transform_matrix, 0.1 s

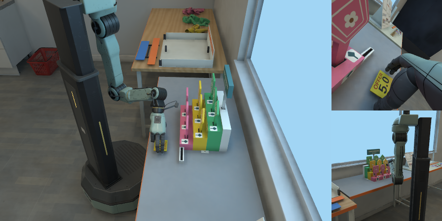R 62 -447 28, -6 -6 -100, -71 -70 8, 97, tips 19 -2 149, 31 114 150, 8 114 150, -13 48 79. Base. Camera -528 -1167 994, 51 59 -63, 75 -66 -1
matrix: 0.704 -0.707 -0.063 0.062 -0.710 -0.702 -0.057 -0.447 -0.003 0.085 -0.996 0.028; gripper: 0.097; thumb: 0.019 -0.002 0.149; index: 0.031 0.114 0.150; middle: 0.008 0.114 0.150; ring: -0.013 0.048 0.079
base: 0.000 0.000 0.000

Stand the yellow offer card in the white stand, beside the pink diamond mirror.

matrix: 0.704 -0.709 -0.032 0.068 -0.710 -0.704 -0.025 -0.454 -0.005 0.040 -0.999 0.036; index: 0.030 0.114 0.150
